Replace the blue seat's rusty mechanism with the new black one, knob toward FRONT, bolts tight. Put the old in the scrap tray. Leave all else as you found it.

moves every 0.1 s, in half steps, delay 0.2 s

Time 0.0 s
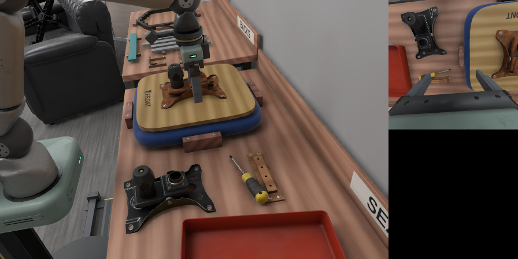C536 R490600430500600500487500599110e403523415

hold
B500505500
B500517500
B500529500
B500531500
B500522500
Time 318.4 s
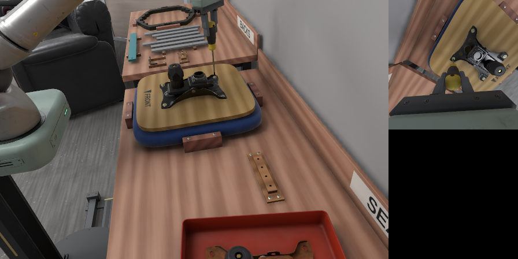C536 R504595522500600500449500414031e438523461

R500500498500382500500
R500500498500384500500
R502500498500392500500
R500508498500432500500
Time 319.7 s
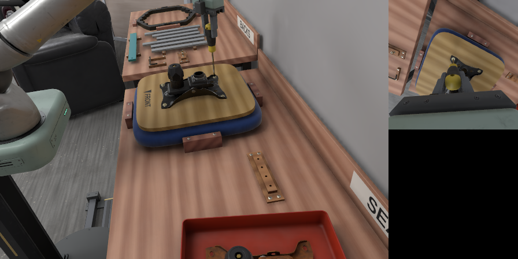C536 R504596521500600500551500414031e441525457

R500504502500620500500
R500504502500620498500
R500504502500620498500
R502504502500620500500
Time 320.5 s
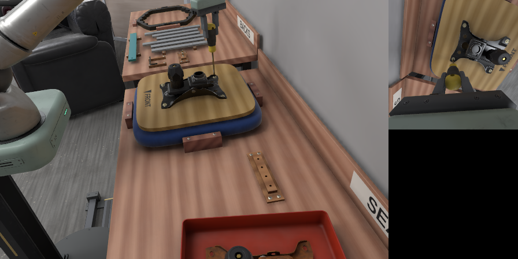C536 R504596521500600500405500469031e437523463

R502504500500620500500
R502504500500620500500
R502504500498620500500
R502504500498620500500
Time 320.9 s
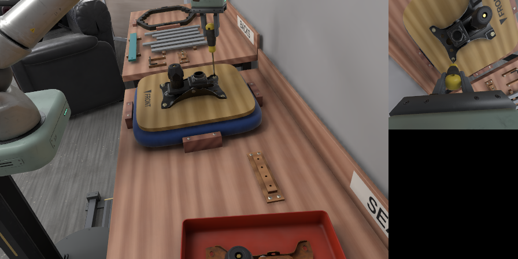C536 R505596521500600500417499555031e434522467

R500504498500620500500
R500504498500620498500
R500504498498620498500
R500504498500620500500
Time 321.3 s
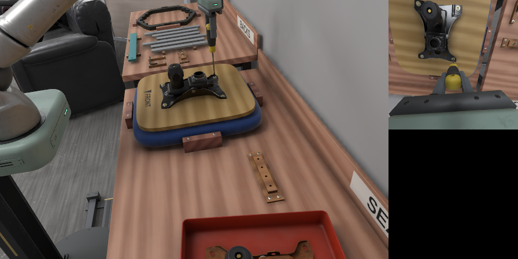C536 R505596521500600500491500600031e432522470

R500504498500620500500
R498504498500620500500
R498504500498620500500
R498504500498620500500
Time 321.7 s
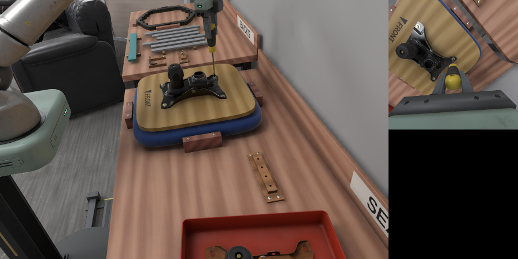C536 R504596521500600501580500560031e429521474

R498504500500618500500
R498504500500618500500
R498504502500620500500
R498504502498620500500
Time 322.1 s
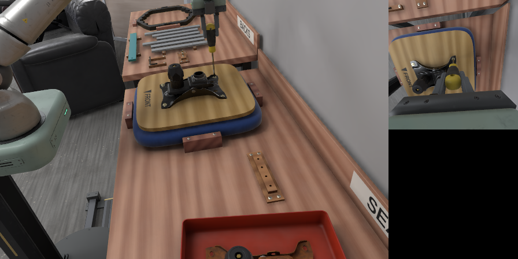C536 R504596521500600501599500487031e426522478

R498504502500612500500
R498496502500570500500
R500490502500518500500
R500488500500456500500
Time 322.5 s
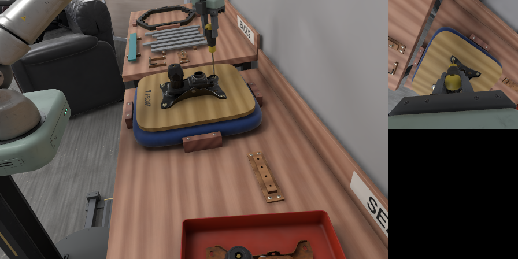C536 R504596521500600500564500423031e424523481

R502494498500406500500
R502498498500386500500
R502498500500382500500
R502498500500384500500
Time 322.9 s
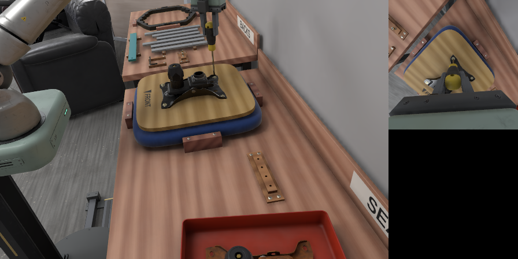C536 R504595521500600500596500470031e425522478

R502500500500384500500
R502500500500382500500
R502500500500382500500
R500500502500382500500
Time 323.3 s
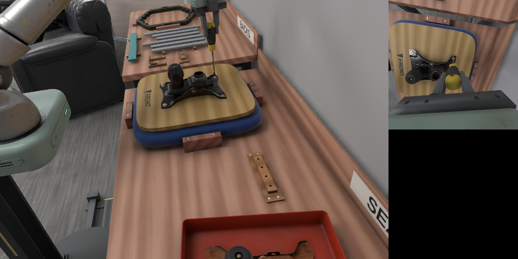C536 R505595521500600500576500565031e428521475

R500500502500384500500
R500500502500384502500
R500500502500382502500
R502500500500382500500
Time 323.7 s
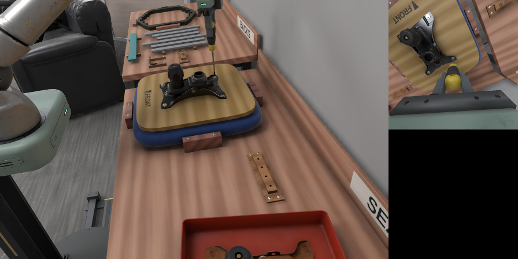C536 R505595521500600500508500600031e431521471

R500498502500382498500
R498500502500382500500
R498500502500384500500
R500500500500384500500
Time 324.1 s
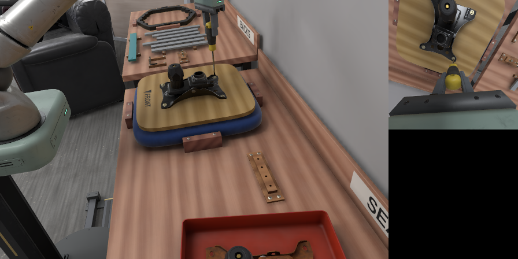C536 R505595521500600500427500568031e433522468

R498498500500382500500
R498500500500382500500
R498500500500382500500
R498500500500382500500
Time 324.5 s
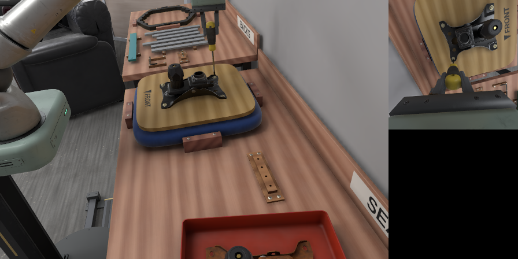C536 R504595521500600500403500474031e436522464

R498500498500384500500
R498500498500384500500
R498500500500382500500
R498500500500382500500
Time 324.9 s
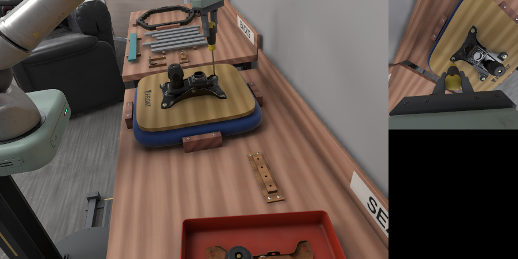C536 R504595521500600500460500409031e438523461

R500500498500382500500
R500498498500382500500
R502500498500392500500
R500508498500434500500
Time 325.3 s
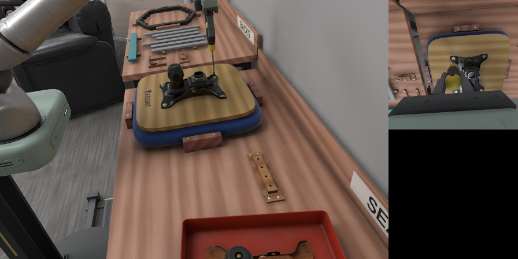C536 R504595521500600500536500407031e441525457

R500514500500476500500
R500510502
hold
hold
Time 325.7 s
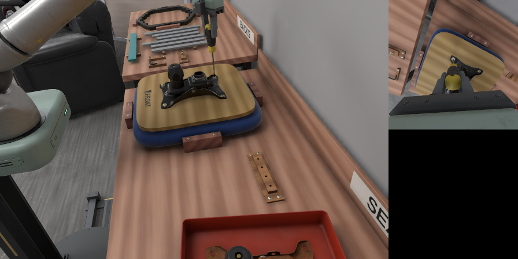C536 R504596521500600500563500422031e442526456

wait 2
R500504500500520500500
R500504500500544500500
R500504502500564500500
R500504502500578500500
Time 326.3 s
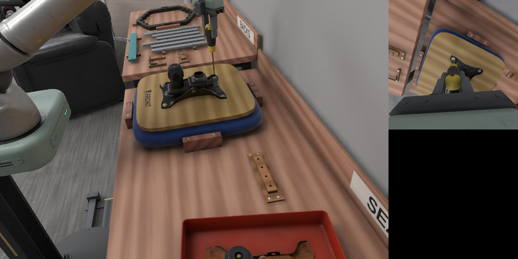C536 R504596521500600500554500416031e441525457

R500504502500586500500
R500504502500586500500
R500504502500566500500
R500504500500546500500
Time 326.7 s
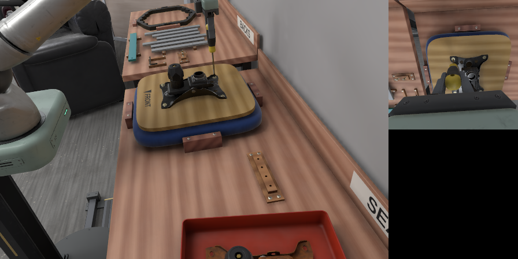C536 R504596521500600500494500400031e440524459

R500500500500482500500
hold
hold
R500500500500502500500
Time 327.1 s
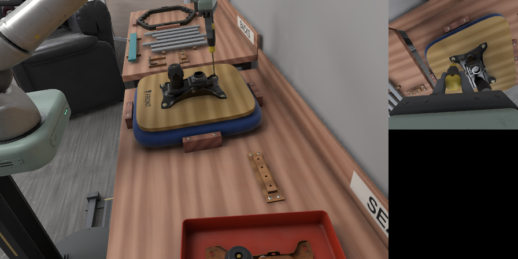C536 R504596521500600500493500400031e440524459

hold
R500502500500510500500
R500504500500528500500
R500506500500540500500
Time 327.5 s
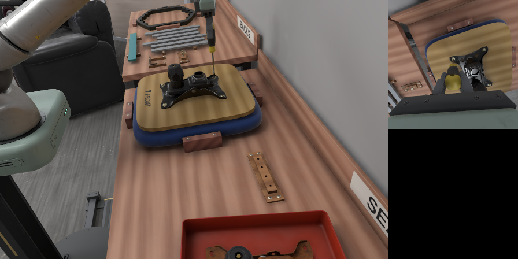C536 R504596521500600500492500400031e439524459

R500506500500544500500
R500506500500536500500
R500506500500522500500
hold
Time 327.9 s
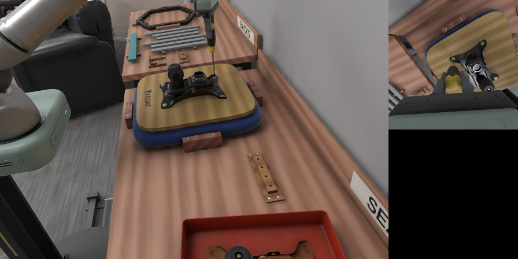C536 R504596521500600500467500406031e439524460

hold
R502504500500500500500
R502502500500492500500
R500494500
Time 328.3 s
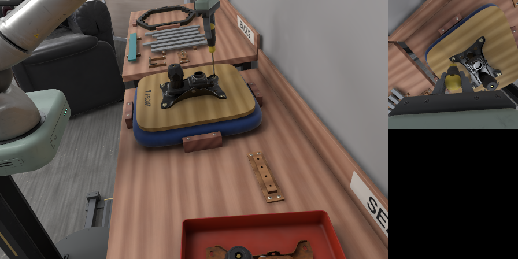C536 R504596521500600500464500407031e439524461

R500482500500494500500
R498458500500484500500
R490440497500470500500
R463438493500456500500
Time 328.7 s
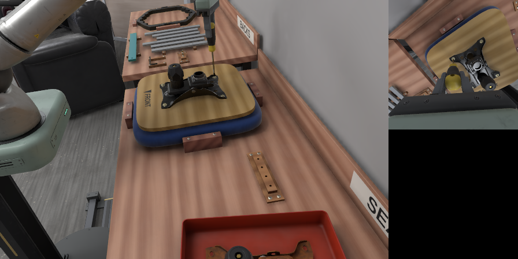C536 R504594521500600500469500405031e438523460

R432450490500446500500
R409474487500442500500
R401496484500442500500
R399506485500442502500
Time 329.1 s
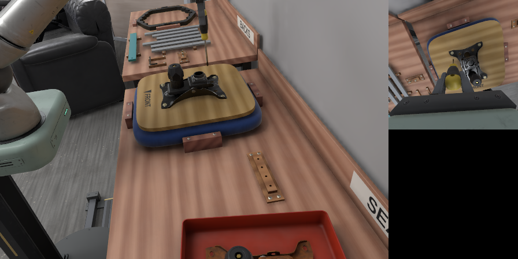C536 R493582520501600500504500400031e431509453

R397508485500442502500
R399510486498444502500
R405512486498446500500
R422522489500452500500
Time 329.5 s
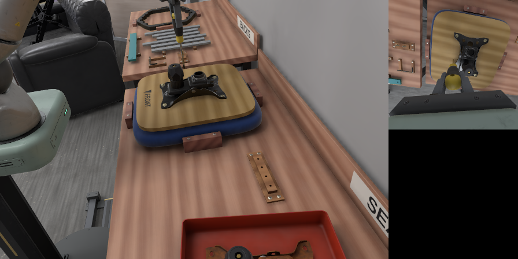C536 R471583517500600500547500412031e421497444

R442534490500460502500
R469540496500474502500
R490538499500488502500
R496522501
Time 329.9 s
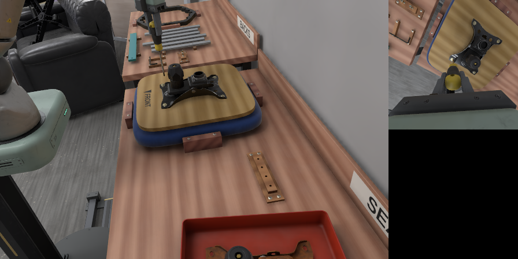C536 R455589514500600500574500433031e418494441

hold
hold
hold
R502500500
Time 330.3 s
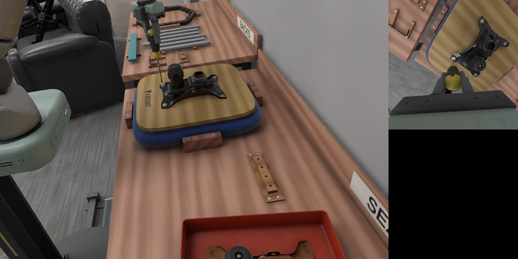C536 R454593514500600500576500435031e420495441

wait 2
R500504500
R500508498500498498500
R502512498
R500510500500508500500
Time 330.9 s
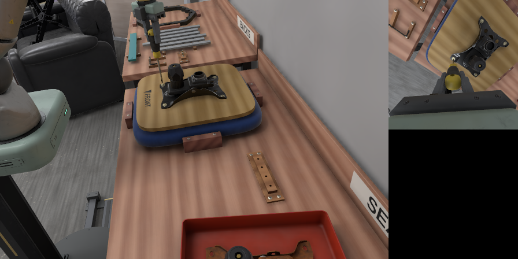C536 R454594514500600500576500435031e420495441

R500508500500550500500
R500506502500594498500
R500504502500614498500
R500504502500618500500
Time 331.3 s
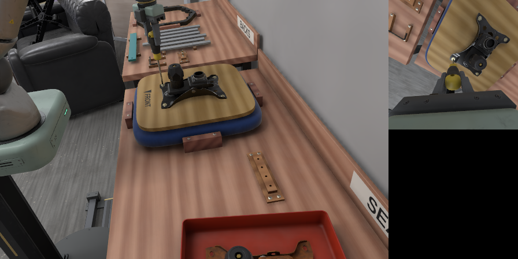C536 R454595514500600500548500412031e418494444

R500504502500620500500
R500504502500620498500
R500504502500618498500
R502504502500620500500
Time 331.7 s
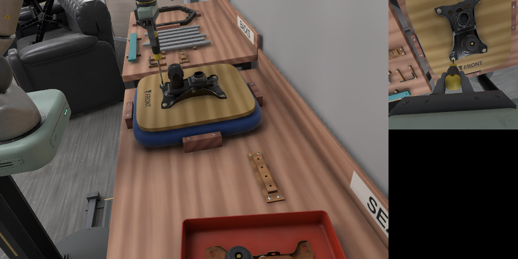C536 R454595515500600500461500408031e412492449

R502504502500620500500
R502504502500620498500
R502504500500618498500
R504504499500618500500
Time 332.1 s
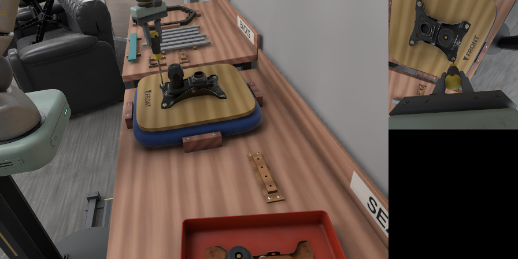C536 R455595515500600500404500473031e408491453

R504504499500618500500
R502504500500620498500
R500504500500620498500
R502504498500618498500
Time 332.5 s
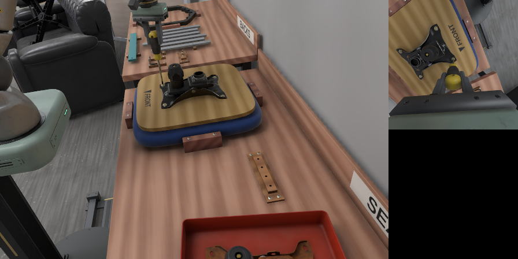C536 R455595515499600500413499549031e403490457

R502504498500618498500
R502504498500618498500
R500504500500620498500
R500504498500620498500
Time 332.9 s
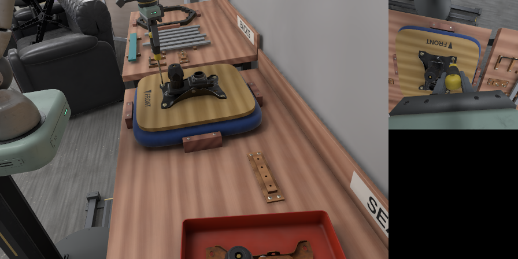C536 R455596514500600500494500600031e399490461

R500504498500620498500
R500504498500620498500
R500504500500618498500
R500504500500618498500
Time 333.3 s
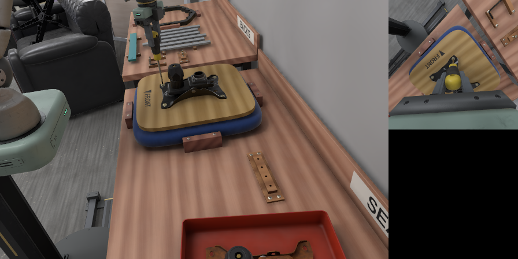C536 R455596514500600500575500566031e395490465

R500504500500618498500
R500504500500620498500
R498504500500620498500e472510532
R498502500500610498500
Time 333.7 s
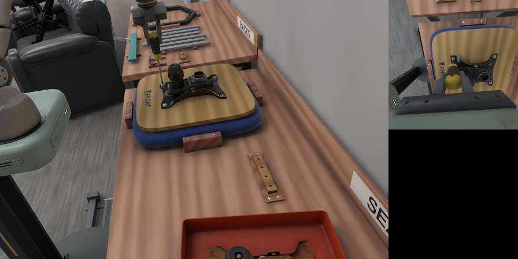C536 R455596514500600500598500483031e391491470

R500496500498568498500
R502488500500516498500
R502488500500456500500
R498496500500406500500
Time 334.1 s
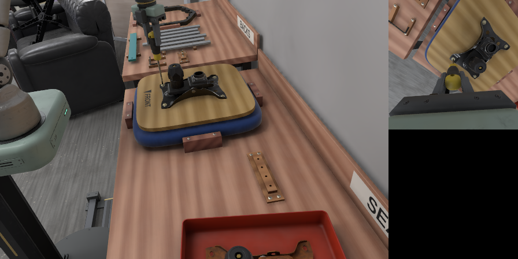C536 R455595514500600500578500437031e387492473

R502500500500386500500
R502498500500384500500
R502500500500382500500
R502500500500382500500
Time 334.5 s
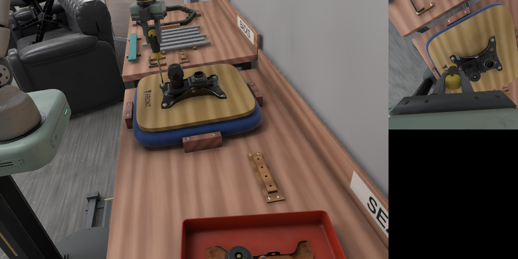C536 R455594514500600500600500500031e391490468

R502500500500384500500
R502498502500384500500
R500500502498382500500
R500500502498382500500
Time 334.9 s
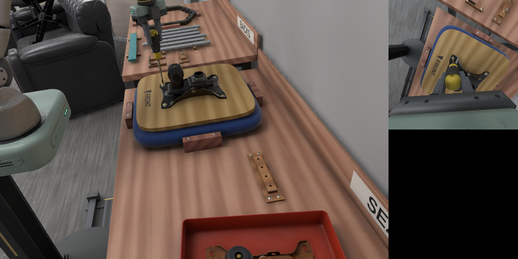C536 R455594514500600501563499578031e395489464

R500500502500384502500
R500500502500382502500
R500500500500382500500
R498498502500382500500
